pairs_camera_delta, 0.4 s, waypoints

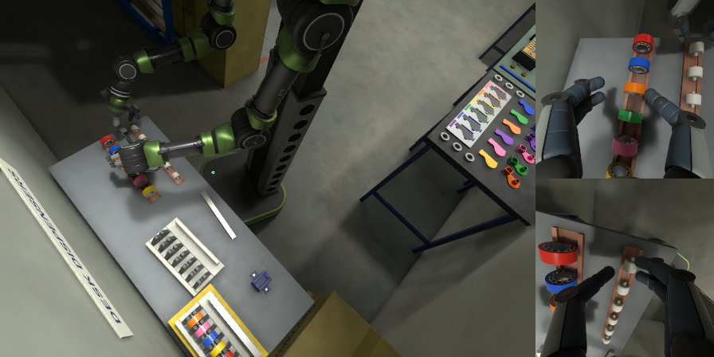R -542 -215 1139, -17 44 88, 44 -77 46, 27, tips 0 -23 145, 12 22 147, -12 22 146. L -513 -81 1032, -76 6 65, 54 -50 68, 55, tips 0 36 145, 12 -35 147, -12 -35 146. Base. Camera 1916, 17 -43 -89

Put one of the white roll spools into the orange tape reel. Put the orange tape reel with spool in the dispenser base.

R: position x=+4 y=-7 z=+11 rotation rx=-0.1 ry=+1.1 rz=+2.8 thumb thumb_x=+0 thumb_y=+0 thumb_z=+0 index index_x=+0 index_y=+0 index_z=+0 middle middle_x=+0 middle_y=+0 middle_z=+0 | L: position x=-6 y=-8 z=+38 rotation rx=-0.8 ry=-1.2 rz=+10.3 grip=+1 thumb thumb_x=+0 thumb_y=+0 thumb_z=+0 index index_x=+0 index_y=+0 index_z=+0 middle middle_x=+0 middle_y=-1 middle_z=+0 | base forward=+0 left=+0 turn_left=+0.0
